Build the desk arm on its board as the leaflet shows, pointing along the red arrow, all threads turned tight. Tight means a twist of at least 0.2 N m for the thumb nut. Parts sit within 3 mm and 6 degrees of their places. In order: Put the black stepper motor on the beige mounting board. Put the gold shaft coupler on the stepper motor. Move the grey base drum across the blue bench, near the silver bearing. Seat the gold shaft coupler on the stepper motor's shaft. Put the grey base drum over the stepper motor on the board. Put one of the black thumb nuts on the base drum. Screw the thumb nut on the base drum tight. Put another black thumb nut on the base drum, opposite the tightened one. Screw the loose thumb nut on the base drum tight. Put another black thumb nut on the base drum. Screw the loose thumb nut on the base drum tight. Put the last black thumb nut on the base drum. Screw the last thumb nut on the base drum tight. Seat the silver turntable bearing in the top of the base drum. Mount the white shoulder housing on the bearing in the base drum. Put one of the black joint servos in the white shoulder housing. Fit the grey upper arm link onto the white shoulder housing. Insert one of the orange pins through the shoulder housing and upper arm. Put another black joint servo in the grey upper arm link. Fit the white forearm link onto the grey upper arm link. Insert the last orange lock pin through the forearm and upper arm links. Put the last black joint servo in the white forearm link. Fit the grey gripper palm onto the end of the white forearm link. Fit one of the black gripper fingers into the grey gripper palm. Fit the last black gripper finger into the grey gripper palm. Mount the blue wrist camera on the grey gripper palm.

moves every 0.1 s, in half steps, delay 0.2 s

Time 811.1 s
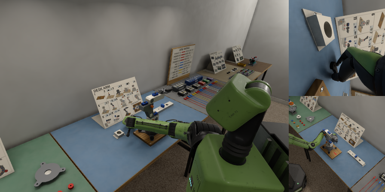C528 R484703517544571555421500562017t514525625i515570626m507544574r490540566e550656449

Rt500507500i500494500
Rt500506500i500493500
Rt501506500i501493500
Rt501506499i501492499
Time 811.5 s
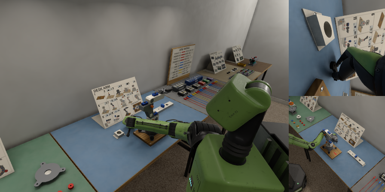C528 R484703517544571555421500562010t514530625i515566626m507544574r490540566e550656449

Rt500506499i501491499
Rt500505499i501491499
Rt500502499i501494498
Rt501508497i502489496m500500498r500500498
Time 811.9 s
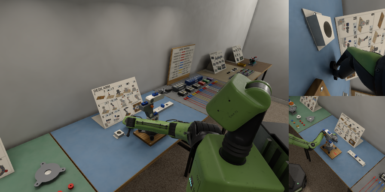C528 R484703517544571555421500562001t515536624i515560626m507544574r490540566e551656449

R502502500t502515494i503483493m500500497r500500497
Rt502517494i503482493
R500500500m500500497r500500497
Rm500500497r500500497
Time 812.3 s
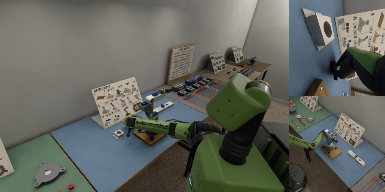C528 R484703517544571555421500562000t515537624i516558626m507544573r490540565e551656449

Rt502514495i503485494m500500497
Rt501509498i501490497m500500497r500500497
Rt501507498i501492497m500500497
Rm500500497r500501497
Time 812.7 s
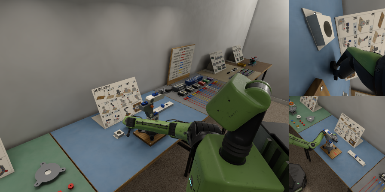C528 R484703517544571555422500562000t515537624i516558626m507544569r490540561e551656449

R494498494500498498500m500500497
R485490485498494494500i501492498m500500497
R475484478499492492500m500501498r500501499
R473482478501488492500
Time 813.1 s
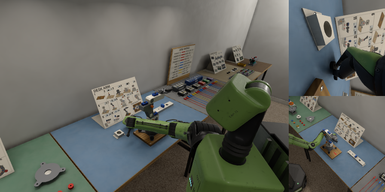C528 R484703517544571555421501562000t515536624i516558625m507544566r490541558e550656449

R471480480502484494500
R469478480504482494500
R464472475504476494500
R454464467509470493500
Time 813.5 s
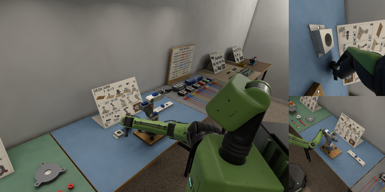C528 R480700513543569558417505556000t515536624i516558626m507545564r490542557e548657448

R443458458510464495500
R435456447510462499500
R430460437508464507500
R427466427503468514500
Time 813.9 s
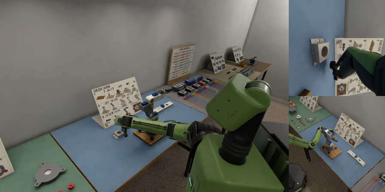C528 R469692507532563570407506537000t515536624i516558626m507545564r490542557e548657448

R427474421497474520500
R427482417488482525500
R432486413482488529500
R436488413478490533500
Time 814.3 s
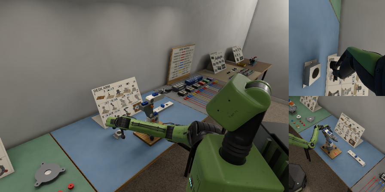C528 R456685495513562577401499517000t515536624i516558626m507545564r490542557e545661445

R450488414482490525500
R468486418491486511500
R493488433504484494500
R517494463515486481500
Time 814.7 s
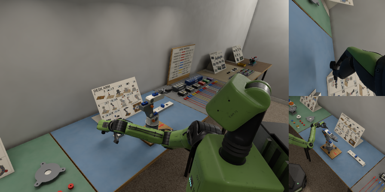C528 R440682475491573568403479509000t515536624i516558626m507545564r490542557e540666438

R531500490522488473500
R536500502524488472500
R528500506520492477500
R516500503
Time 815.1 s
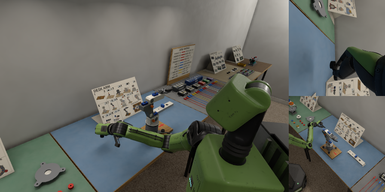C528 R442680467491568573401489498000t515536624i516558626m507545564r490542557e541669436

R504500500502500496500
hold
hold
R500498500
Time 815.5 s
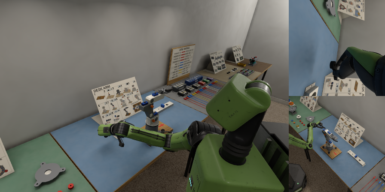C528 R446680468494562578400500493000t515536624i516558626m507545564r490542557e542669437

R500488500e500490500
R500476500e500476500
R500464500e500462500
R500454500e500456500
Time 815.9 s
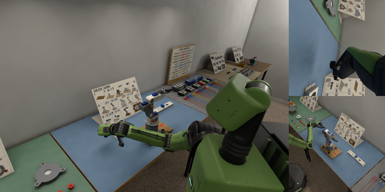C528 R446680468495563578400500493000t515536624i516558626m507545564r490542557e542668437

R500444500e498452502
R500442500e498450502
R500446500e500452502
R502450500e500452500
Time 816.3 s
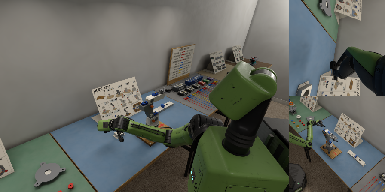C528 R446670468495562578400500493000t515536624i516558626m507545564r490542557e542659437

R502450500e500452500
R500452500t502508498r500501499e500452500
R500454500e500454500
R500452500e500454500
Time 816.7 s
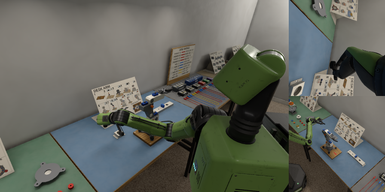C528 R446659468495562578400500494000t515536624i516558626m507545564r490542557e542649437

R500450500e500452500
R500450500e500452500
R500452500e500454500
R502452500e500452500
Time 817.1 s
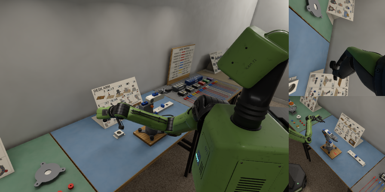C528 R446650468495562578400500494000t516536624i516558626m507545564r490543556e542639437

R502454500e502454500
R500460500e502454500
R500470500e502464498
R500484500e502478498
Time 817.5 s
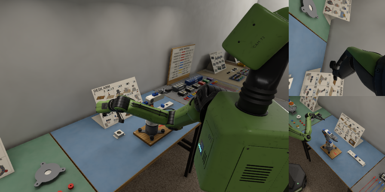C528 R446640468495562578400500494000t516536624i516558626m507545564r490543556e542629437

hold
hold
hold
hold
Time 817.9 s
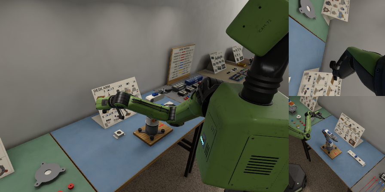C528 R446636468495563578400500493000t516536624i516558626m507545564r490543556e542624437

R522516499492510497500
R546534499484522495500
R562548500480530495500
R566550500480534495500
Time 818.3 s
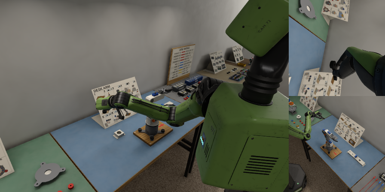C528 R447637468497564577400500496000t516536624i516558626m507545564r490543556e543624437

R568550499480536493500
R568548497482536493500
R569546495484538495500t500508498
R571544495486538495500
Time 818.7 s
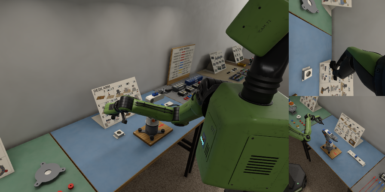C528 R461648467516574566402505518000t516536624i516558626m507545564r490543556e549624438

R571542493488538497500
R571540491490538497500
R571540487490540497500
R573542485490540497500
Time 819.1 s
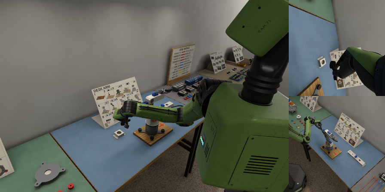C528 R476657465534579551410511542000t515536625i516558626m507545564r490543556e555625438

R571544485492540497500
R571544487494540498500
R569544493496540498500
R568544499498540496500
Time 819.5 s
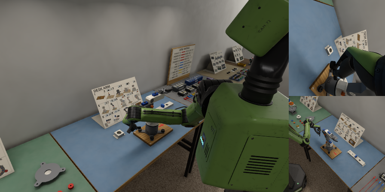C528 R492666462547581535425515565000t515536625i516558626m507545564r490543556e561625437

R566544504500540494500
R566542508502540494500
R567540513507540492500
R569538515509538493500
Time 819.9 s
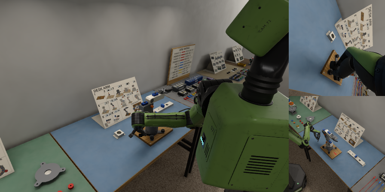C528 R504674461555581521444517581000t515536625i516558626m507545564r490543556e566626435

R571536515511538493500
R571534515511538493500
R571532517513538491500
R571530517515536491500
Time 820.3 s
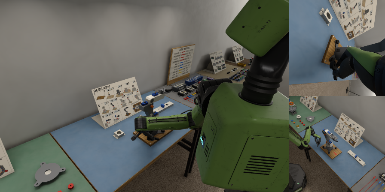C528 R520683463564577506473515595000t515536625i516558626m507545564r490543556e569627434

R573526517517536489500
R575524517517534489500
R573520515517532489500
R565516512517526491500
